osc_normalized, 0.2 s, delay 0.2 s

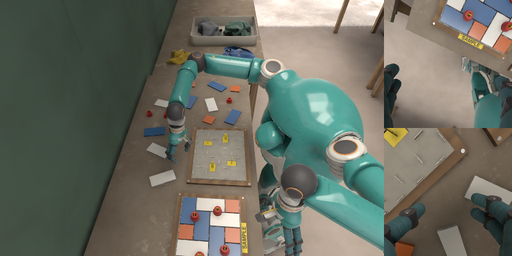R 488 -136 98, 3 8 -100, 87 48 6, 62, tips 0 -40 146, 12 39 147, -12 39 147. L 323 346 284, 0 0 -100, 0 -100 0, 126, tips 0 75 145, 12 -74 147, -12 -74 147. Base. Camera 598 570 995, -16 -67 -72, -96 29 -5

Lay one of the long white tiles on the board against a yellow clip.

[0.113, -0.172, -0.003, -0.023, 0.009, 0.079, 0.00, 0.000, 0.000, 0.000, 0.000, 0.000, 0.000, 0.000, 0.000, 0.000, 0.000, 0.000, 0.000, 0.000, 0.000, 0.000, -1.00, 0.000, 0.000, 0.000, 0.000, 0.000, 0.000, 0.000, 0.000, 0.000, 0.000, 0.000, 0.000]
